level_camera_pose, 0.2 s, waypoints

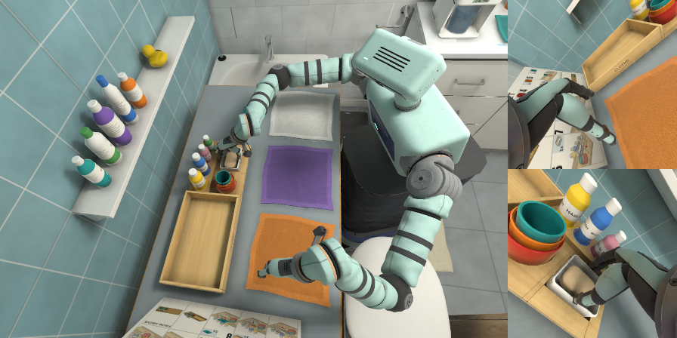R -188 840 540, 0 100 0, -99 0 14, 57, tips 13 5 105, 18 75 105, 3 73 105. L -13 744 113, 0 100 0, 100 0 2, 78, tips 12 7 104, 17 -82 106, 3 -85 105. Base. Camera 1693, -10 86 49, 99 11 0
R453710385500600500401500514057t500500500i500500500m500500500 L497686278500600500600500502078t500500500i500500500m500500500 B500500500

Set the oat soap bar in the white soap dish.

R453710385500600500401500514056t500499500i500499500m500501500 Lt500499500i500496499
